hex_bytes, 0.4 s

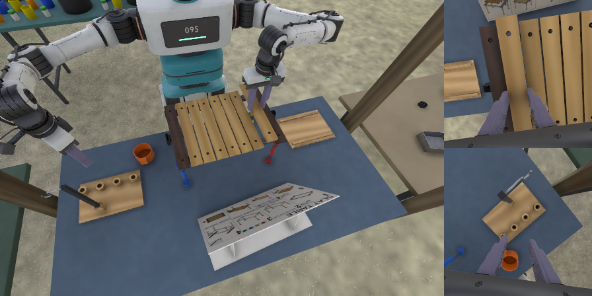R -433 601 307, 0 100 1, -84 -1 54, 46. L 144 595 533, 0 100 0, -95 0 -30, 40. Base. Camera 854, 2 86 50, 100 -3 0

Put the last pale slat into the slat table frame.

800800800800800800A34801806906800800800BE1800800800
